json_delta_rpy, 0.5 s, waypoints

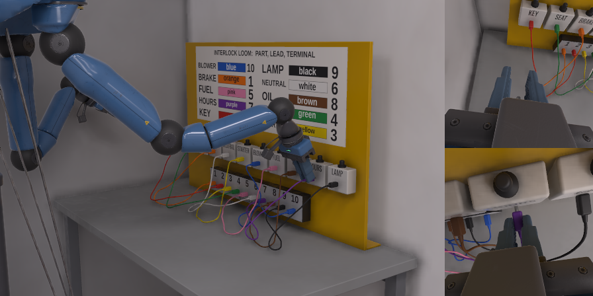R 694 -460 196, 45 1 -89, -1 -100 -1, 13. L 470 314 311, 82 -7 -57, -9 -100 0, 24. Base. Camera -447 -1724 596, 55 82 -18, 83 -56 -2

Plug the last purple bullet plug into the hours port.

{"right": {"position": {"x": 20.8, "y": -2.0, "z": -0.9}, "rotation": {"roll": -0.6, "pitch": -1.3, "yaw": 0.3}, "grip": 0.00}, "left": {"position": {"x": 3.0, "y": -1.2, "z": -1.2}, "rotation": {"roll": 0.1, "pitch": 0.2, "yaw": -0.1}}}
